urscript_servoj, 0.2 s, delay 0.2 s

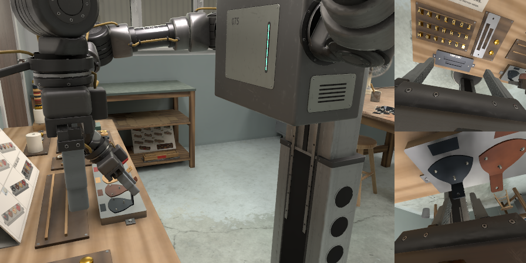R joints 86 12 -117 88 -70 31 -14, 393 -127 61, -57 1 -82, -4 -100 1, 42. L joints 117 31 -115 101 -75 20 158, 535 248 273, 0 0 -100, 0 -100 0, 110. Torso joints 733. Base. Camera 539 655 450, -38 -88 -29, -92 39 1
servoj([1.5028, 0.2093, -2.0486, 1.5317, -1.2231, 0.5452, -0.2421]) # right
rq_move(158) # right
servoj([2.0353, 0.5323, -2.0134, 1.7613, -1.3036, 0.3539, 2.7587]) # left
rq_move(0) # left
set_torso([0.733])
set_base([0.000, 0.000, 0.0000])

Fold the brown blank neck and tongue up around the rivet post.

servoj([1.5653, 0.3612, -1.9911, 1.8637, -1.1866, 0.2428, -0.0567]) # right
servoj([2.0360, 0.5317, -2.0127, 1.7637, -1.3042, 0.3529, 2.7617]) # left
set_base([0.000, 0.000, -0.0002])
